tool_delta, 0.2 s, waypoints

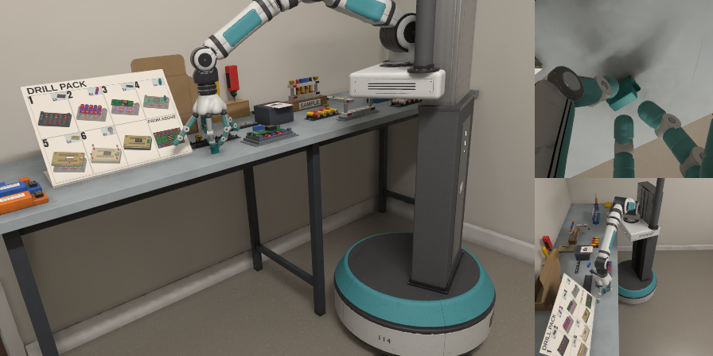R -196 321 1269, 0 100 0, 60 0 -80, 26, tips 0 -21 147, 112 -36 130, 12 17 147, -12 17 146, -113 -37 129. Base. Camera 1183, -3 34 94, 100 8 0

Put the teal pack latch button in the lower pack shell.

R499500504500500501501t500500500i501500499m500500500r499501501l500500500
